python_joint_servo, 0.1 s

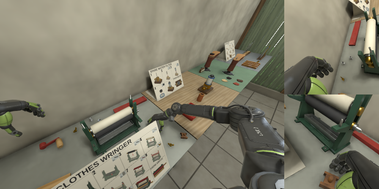R joints 65 52 -97 79 126 -38 -45, 463 -203 34, -27 23 -94, 64 77 1, 58, tips 15 10 124, 21 83 125, 4 84 125, -13 84 122, -28 86 110. L joints 109 84 -94 115 93 -66 8, 435 341 336, 0 0 -100, -91 42 0, 70, tips 15 -4 124, 21 -89 125, 4 -89 125, -13 -90 122, -28 -91 108. Torso joints 474. Base. Head -14 40. Camera 106 -20 671, 75 -19 -64, -25 -97 0
right.servo_j([1.132, 0.901, -1.698, 1.386, 2.207, -0.666, -0.777])
right.gripper.move(0.058)
right.move_thumb(0.015, 0.010, 0.124)
right.move_index(0.021, 0.083, 0.125)
right.move_middle(0.004, 0.084, 0.125)
right.move_ring(-0.013, 0.084, 0.122)
right.move_little(-0.028, 0.086, 0.110)
left.servo_j([1.908, 1.464, -1.646, 2.010, 1.627, -1.148, 0.141])
left.gripper.move(0.070)
left.move_thumb(0.015, -0.004, 0.124)
left.move_index(0.021, -0.089, 0.125)
left.move_middle(0.004, -0.089, 0.125)
left.move_ring(-0.013, -0.090, 0.122)
left.move_little(-0.028, -0.091, 0.108)
torso.move(0.474)
base.move(0.000, 0.000, 0.000)
head.move(-0.250, 0.690)

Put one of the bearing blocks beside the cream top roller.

right.servo_j([1.112, 0.892, -1.689, 1.368, 2.210, -0.660, -0.796])
right.move_thumb(0.015, 0.011, 0.124)
left.move_index(0.021, -0.090, 0.126)
left.move_middle(0.004, -0.090, 0.126)
left.move_little(-0.028, -0.091, 0.109)
